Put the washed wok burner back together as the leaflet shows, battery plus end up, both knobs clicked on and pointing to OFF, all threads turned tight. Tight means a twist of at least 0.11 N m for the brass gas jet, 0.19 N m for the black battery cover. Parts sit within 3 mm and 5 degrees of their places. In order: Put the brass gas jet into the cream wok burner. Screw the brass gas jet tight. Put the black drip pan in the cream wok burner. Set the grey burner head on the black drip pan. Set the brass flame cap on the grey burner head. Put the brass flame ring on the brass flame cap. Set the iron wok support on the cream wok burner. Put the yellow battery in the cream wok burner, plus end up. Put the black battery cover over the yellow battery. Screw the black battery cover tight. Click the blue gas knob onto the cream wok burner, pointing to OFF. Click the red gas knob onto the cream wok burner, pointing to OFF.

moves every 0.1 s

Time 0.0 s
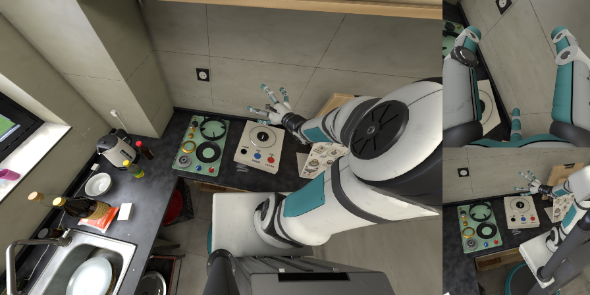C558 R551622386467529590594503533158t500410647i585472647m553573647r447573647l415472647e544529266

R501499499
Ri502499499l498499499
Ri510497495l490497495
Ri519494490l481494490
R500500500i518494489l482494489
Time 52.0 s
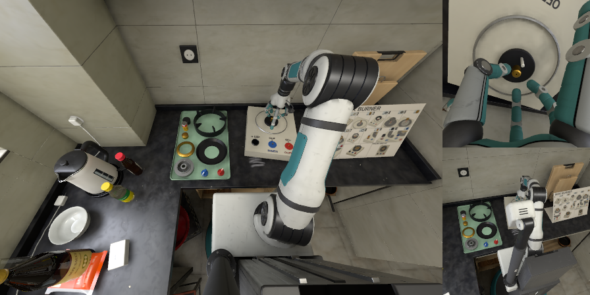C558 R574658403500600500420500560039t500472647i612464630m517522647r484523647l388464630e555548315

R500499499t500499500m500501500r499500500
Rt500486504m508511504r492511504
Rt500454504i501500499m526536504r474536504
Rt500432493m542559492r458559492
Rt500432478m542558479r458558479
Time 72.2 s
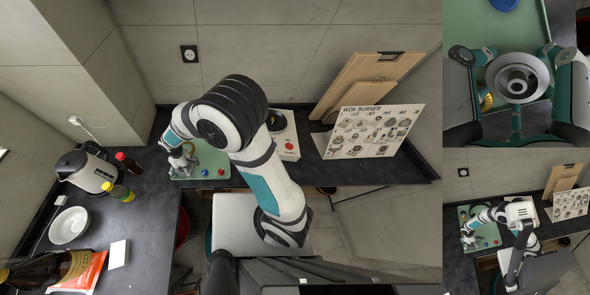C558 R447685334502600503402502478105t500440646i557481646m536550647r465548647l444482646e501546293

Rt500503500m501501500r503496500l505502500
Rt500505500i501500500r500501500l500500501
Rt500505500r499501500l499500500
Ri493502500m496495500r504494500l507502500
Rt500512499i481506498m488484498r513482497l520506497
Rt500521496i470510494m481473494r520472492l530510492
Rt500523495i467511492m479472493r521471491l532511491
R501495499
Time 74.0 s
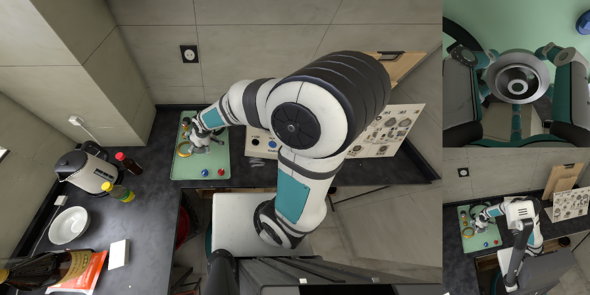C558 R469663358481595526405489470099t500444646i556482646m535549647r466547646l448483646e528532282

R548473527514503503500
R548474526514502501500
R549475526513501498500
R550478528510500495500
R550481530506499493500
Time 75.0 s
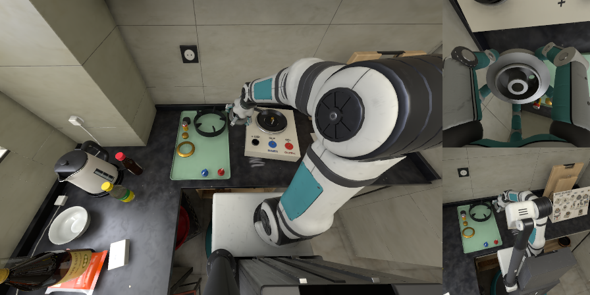C558 R525644392494590543406509468099t500444646i556482646m535549647r467547646l448483646e540531281

R555502527488502494500
R557503523487503495500
R558504519486503496500
R559505514486501497500
R559507510486500498500
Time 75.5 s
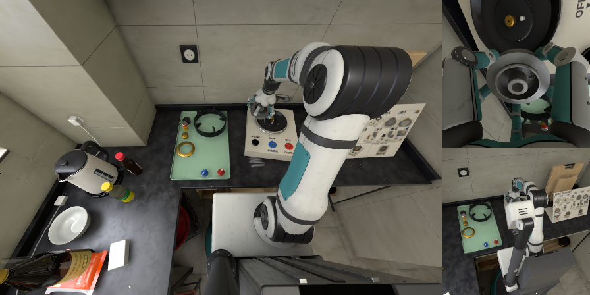C558 R555647403502598519405508469099t500444646i556482646m535549647r467547646l448483646e546538301

R553509506487498499500
R543510503490494500500
R529512500493493500500i469513493m478473493l530513492
R513516499497496500500
R502515499
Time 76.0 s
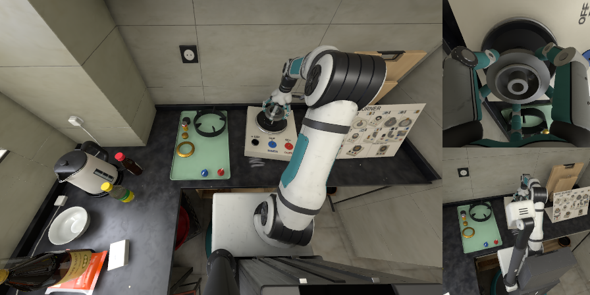C558 R574653404501600503408502461099t500445646i556482646m535549647r466547646l448483646e554546313

R499507499
hold
hold
R500499499500499500500
R500501498r521473492l530514492
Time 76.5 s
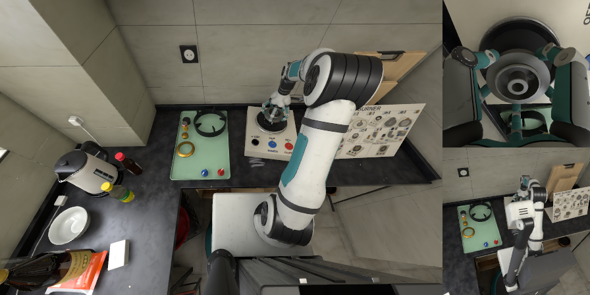C558 R574656404501600503408502460099t500445646i556483646m535549647r466547646l448483646e554547314

R500502497
R500503498
R500504499
R500505499
R501504499
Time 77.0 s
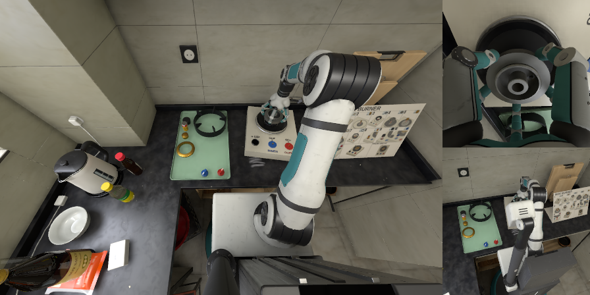C558 R574659404501600503408502460099t500445646i556483646m535549647r466547646l448483646e554547314

R501504499
R500504499
R500504499
R500504499
R500505499
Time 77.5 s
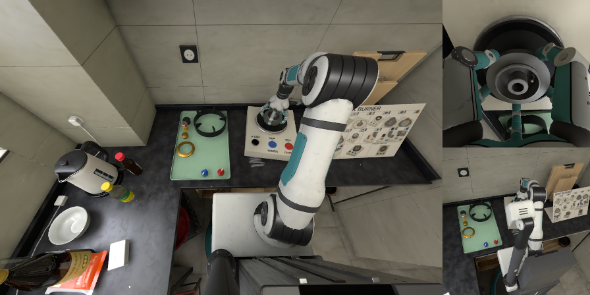C558 R574662404501600503408502460099t500445646i556483646m535549647r466547646l448483646e555548316

R500505499
R500504499
R500504499t500521496l529515492
R500504499
R500504499
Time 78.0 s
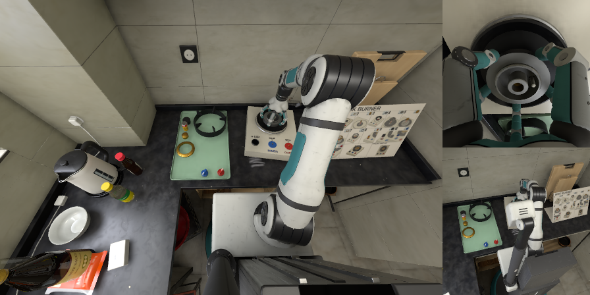C558 R574665404501600503408502460100t500445646i556483646m535549647r467547646l447484646e555549317

R500504499
R500503499
R500501499
hold
hold
R500499499
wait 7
Rt500514498i478510496m484480496r515480496l521510496
Rt500504500i493503500m495494500r504494500l506503500
Rt500499500i501500500m500500501r500501500l499500500
Rm500501500
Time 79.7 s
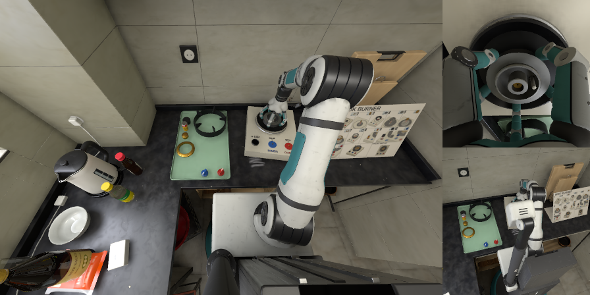C558 R574666404501600503408502460103t500443646i558482647m536550647r465549647l446483647e555550317

Rr500501500
Rt500499500i501500500m500500499l499500500
Rt500497500i503499500m502502500r498502500l497499500
Rt500492500i506498500m504505500r496505500l492497500
Rt500490500i508497500m506507500r494507500l490497500
Rt500493500i505498500m503504500r496504500l493498500
Ri501499500m501501500l497499500
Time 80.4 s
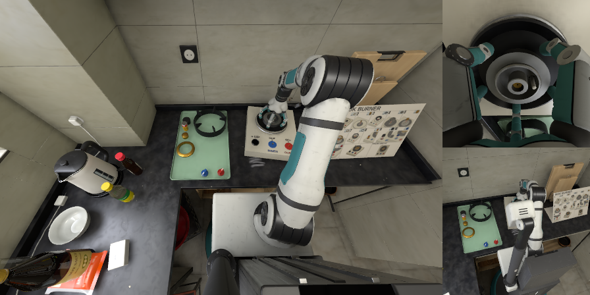C558 R574666404501600503408502460121t500433646i565479647m541557647r460555647l436480647e555550317

Rm499499500
R501498499m499498500
R501494499m499498500
R500488499
R500479499
R500476499
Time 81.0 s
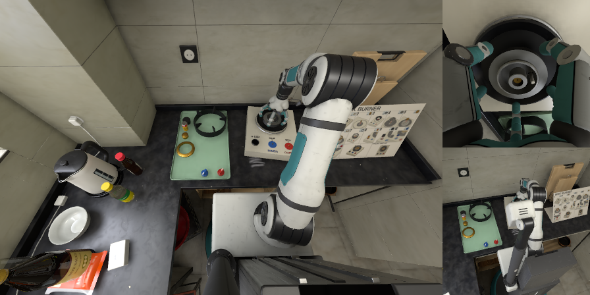C558 R574662404501600503408502460120t500432646i565479647m540555647r460555647l436480647e555548315

R500483500
hold
hold
hold
R483493501505499499500t500502500i498501500m499499500r501499500l501500500
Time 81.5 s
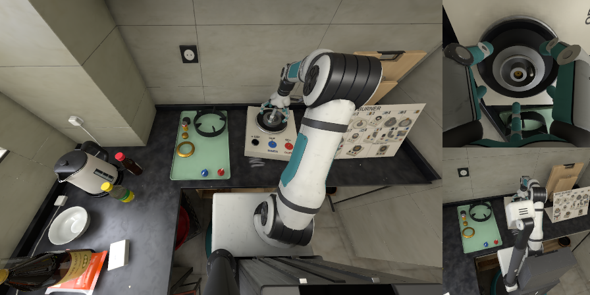C558 R574657404501600503408502460120t500432646i565479647m540555647r460555647l436480647e554547314

R464488503510498498500t500505500i495502500m497496500r503496500l505501500
R450486503514495499500t500509500i492503500m495493500r505493500l508502500
R444489502515493500500t500510500i490503500m493491500r506492500l510503500
R441491499515492500500t500508500i489503500m493491500r507491500l511503500
R440491496515491501500t500505500i489503500m493491500r507491500l511504500
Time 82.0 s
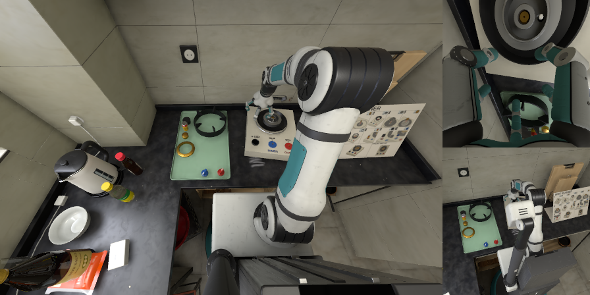C558 R548652407502596527413515453098t500443646i554482647m533546647r466546647l446482647e544539302

R441492492514491502500t500505500i489504500m493491500r507491500l511504500
R442492489513491503500t500507500i489504500m493491500r507491500l511504500
R442493487512491504500t500509500i489504500m493490500r507490500l511504500
R443495485511491504500t500510500i489504500m493490500r507490500l511503500
R443497483508491504500t500511500i495501500m497496500r503495500l505502500
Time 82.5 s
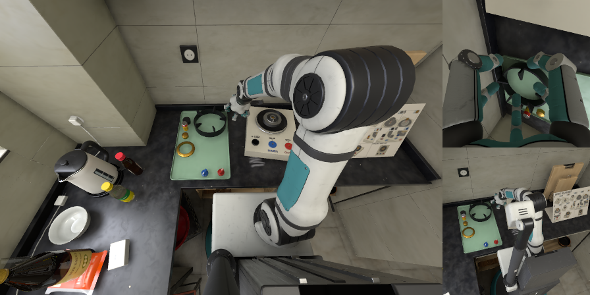C558 R519648403493588547420523445070t500453647i539487647m524533647r476534647l461488647e537534291

R443499482506490505500t500511500i495501500m497496500r503496500l505501500
R443502482504490505500t500507498i489503496m493490496r507490496l512504496
R444506482502491504500t500501500i499500500m499499500r501498500l502500500
R444511482499492503500t500501501i501500501m501501501
R444514483496493502500t500507498i493503497m495493497r505493497l507502497
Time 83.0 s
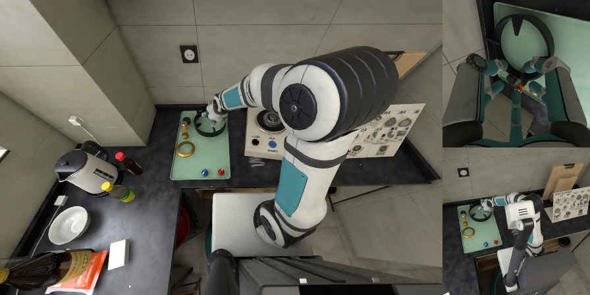C558 R484651393478583551430522433052t500464646i532489646m519527646r481526646l469490646e531534289

R445517484494493501500t500500501i501500500m501501500r499501500l498500500
R446521483492494500500t500499501
R448523482491496500500i505498502m504505502
R451523482491499500500
R460519483492501500500
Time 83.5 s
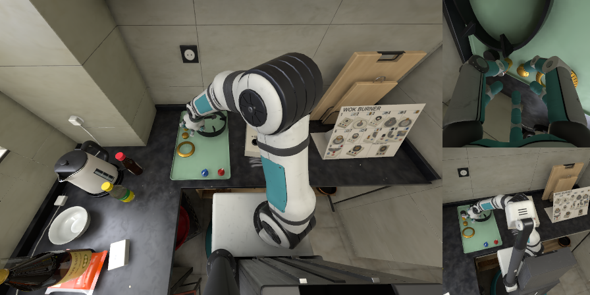C558 R457661385474589538435514425052t500465647i532490646m520527646r480527646l468490646e517541298

R471513487493503501500
R485506493
hold
hold
hold
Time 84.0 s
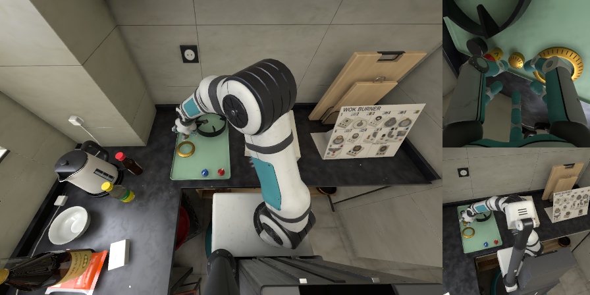C558 R447667381475591532433507426052t500465647i532489646m520528646r480527646l468490646e512544300

R501499499
hold
R498503503495500497500t500504499i498501500m498498500r502498500l502500500
R492510510487500490500i496501499m497496499r502497499l504501499
R488519516482500486500t500512495i485505494m491487494r509488494l514504494
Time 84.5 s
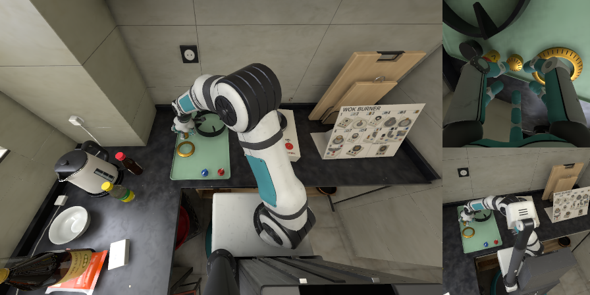C558 R445669383481595523433505426048t500468646i531490646m519526646r481526646l469490646e508548305

R487525517481500485500t500501500i499500500m499499500r501499500l501500500
R491526513485500488500t500503499i497501499m498497499r502497499l503501499
R495524507491500492500t500495502i506498503m504505503r496505503l495498503
R499519502495500496500
R500514500r498503502l497499502
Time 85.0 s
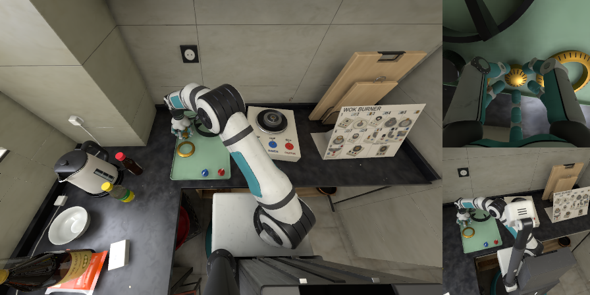C558 R441683387500600499434499425044t500470646i529491646m518524646r482524646l472490646e497568319

R501509500t500499501
hold
R501500499
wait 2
Rt500503500i498501500m498498500r502498500l503501500
Rt500505500i496501500m497496500r503496500l504502500
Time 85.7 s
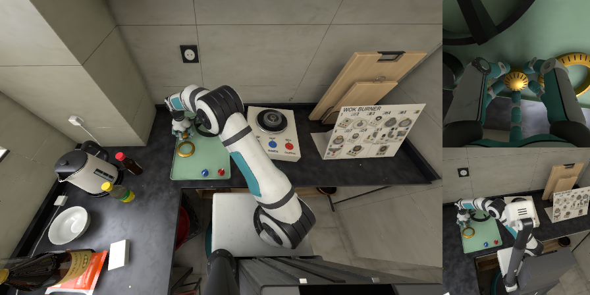C558 R441685388500600499434500425043t500471647i528491646m518524647r483524647l472491647e497569320

Rt500505500r503496500l504502500
Rt500505500i496501500m497496500r503496500l505502500
Rt500500499i496502500m499500500r500499500l501500500
Rt500506497i494502497m495494496r505494496l507502496
Rt500512494i486505493m490487492r510487492l515505492
Rt500517492i479507488m486481488r514481488l522507488
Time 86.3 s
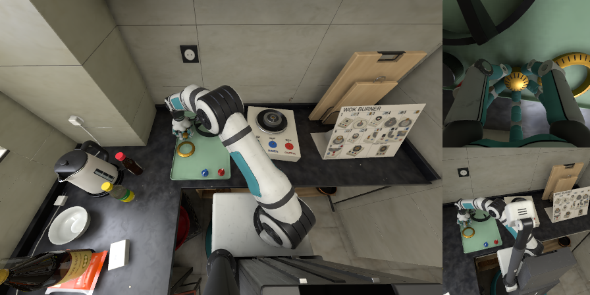C558 R441685388500600499434500425036t500474646i525492646m515521646r485521646l475492646e497569320

R501495499
R501488499
R502479497502499501500
R506467493504497503500
R514459492508496506500
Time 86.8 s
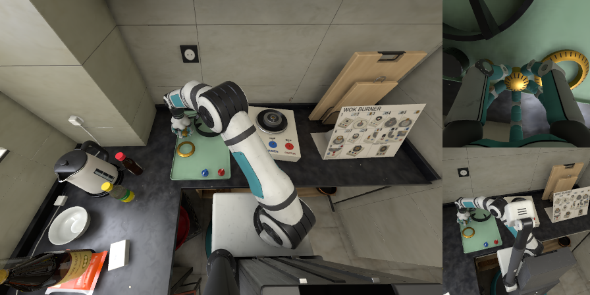C558 R442677386498600502435500424035t500475646i525492646m515521646r485520646l476492646e500563316

R525456497512498509500
R534458503515501511500
R542460509517504512500
R548463514518506512500
R552467516518508510500
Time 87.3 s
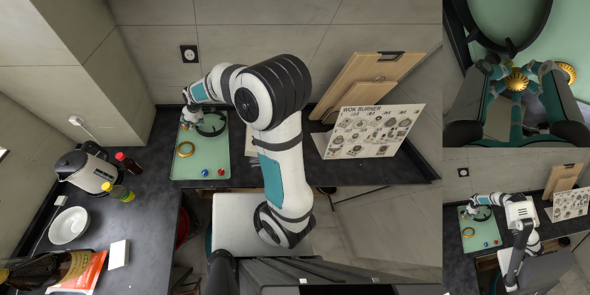C558 R460655390479593531432509427035t500475646i525492646m515521646r485520646l476492646e519541299

R554472516516509507500
R555476516513509505500
R557479516511510504500
R559484516508511502500m488481488
R560488516504511500500
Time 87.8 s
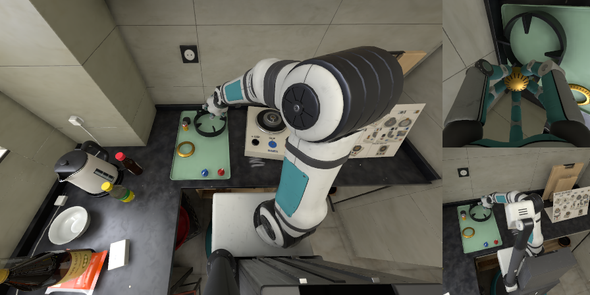C558 R490643400479580555419517444035t500475646i525492646m515521646r485520646l476492646e533533288

R561493516500511498500
R562497516496511497500
R562501515493511497500
R562504513490512497500
R562506510487512497500
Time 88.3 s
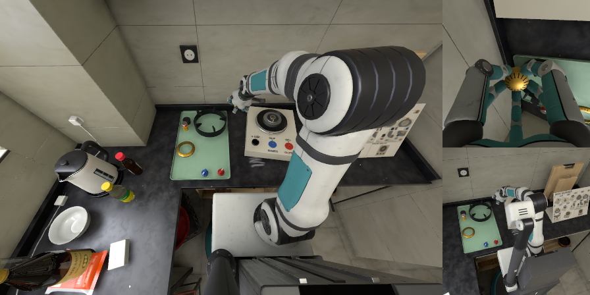C558 R523643408493586551410516460035t500474646i525492646m515520646r485520646l476492646e539534291

R563507507485511497500
R563508503483511498500
R563508499481511499500
R562507495480511500500
R560507492480510501500
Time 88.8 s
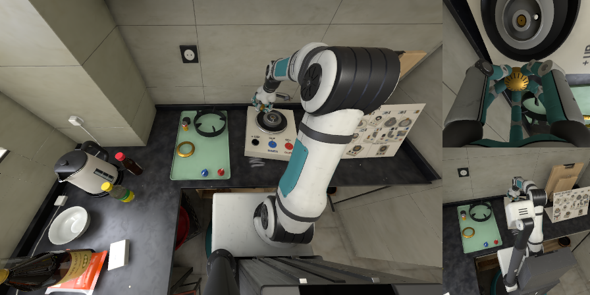C558 R557647408502598522403507475035t500474646i525492646m515520646r485520646l476492646e547540304

R552507489481508502500
R540509489484506502500
R522514492491503501500
R508517496
R500511498
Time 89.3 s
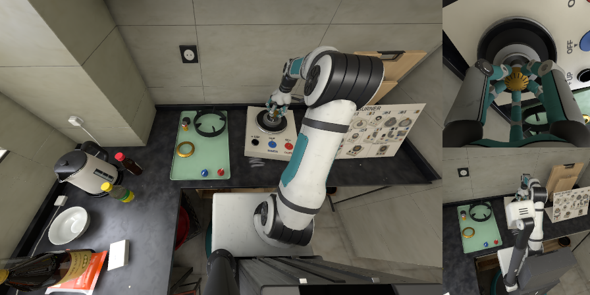C558 R574654403499600500401499483035t500474646i525492646m515520646r485520646l476492646e554547314

hold
R500499500
Ri479506488
R500500499
R499501499
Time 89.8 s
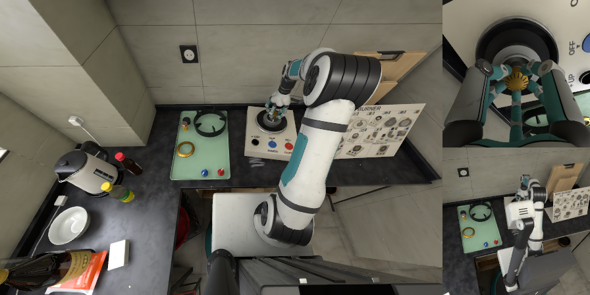C558 R574656404500600500401500483035t500474646i525492646m515520646r485520646l476492646e555547314

R499503499500500499500
R500504499
R500504499
R501504499
R501505499
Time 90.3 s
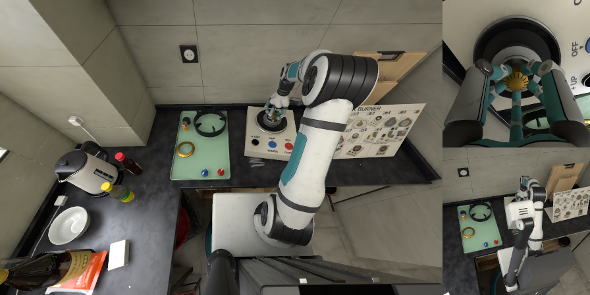C558 R574659404501600500401501483035t500474646i524492646m515520646r485520646l476492646e554548315

R500505499
R500504499
R500504499
R501504499
R501504499
